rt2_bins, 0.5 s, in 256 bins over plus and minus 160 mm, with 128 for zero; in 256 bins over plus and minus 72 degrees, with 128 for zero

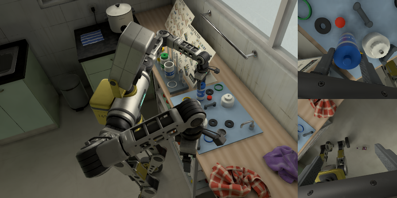R 368 -269 479, 0 0 -100, 0 -100 0, 110. L 347 390 145, 0 -1 -100, -35 -94 0, 52. Base. Camera 412 -639 1158, -26 63 -74, 96 26 -12

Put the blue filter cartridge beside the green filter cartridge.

0 128 128 128 128 128 128 0 88 157 186 128 128 128 148 128 128 128
